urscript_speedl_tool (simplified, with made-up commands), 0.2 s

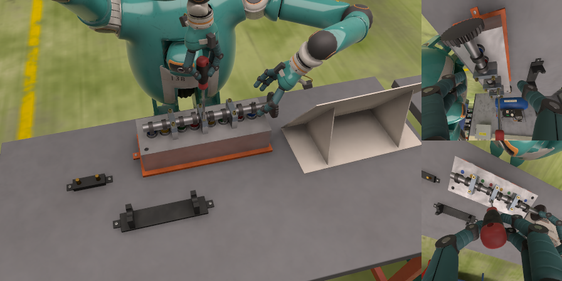R -26 646 743, 2 100 -1, 77 -1 64, 19, tips 0 -19 144, 12 22 146, -12 13 145. L 139 772 771, -57 82 4, -6 0 -100, 90, tips 0 54 146, 12 -53 147, -12 -53 147. Base. Camera 991, -1 78 62, 100 1 0

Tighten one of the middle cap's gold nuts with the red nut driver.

right: speedl(in_tool([0.003, 0.002, 0.000, 0.02, -0.01, 0.01]), a=5)
right: rq_move(248)
right: set_thumb([0.000, 0.000, 0.000])
right: set_index([0.000, 0.000, 0.000])
right: set_middle([0.000, 0.000, 0.000])
left: speedl(in_tool([0.000, 0.000, 0.000, 0.00, 0.00, 0.00]), a=5)
left: rq_move(73)
left: set_thumb([0.000, 0.000, 0.000])
left: set_index([0.000, 0.000, 0.000])
left: set_middle([0.000, 0.000, 0.000])
set_base([0.000, 0.000, 0.00])
